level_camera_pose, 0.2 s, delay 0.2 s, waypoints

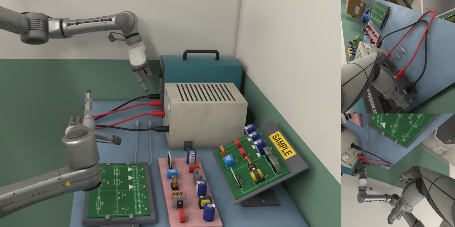R -215 498 1143, -4 -47 88, -31 84 44, 104, tips 9 -10 133, 25 112 135, 7 113 135, -11 113 131. L -77 583 1656, 36 85 39, -12 -37 92, 71, tips 9 10 133, 17 -108 136, 7 -47 80, -11 -44 72. Base. Camera 723, 2 40 91, 100 -4 0
R446625536496453588469584544104t500500500i500500500m500500500r500500500 L481646664536585539488463592071t500500500i500500500m500500500r500500500 B500500500

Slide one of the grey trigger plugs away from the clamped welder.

L480645661531587539475468591051t502484501i499512500r500500499
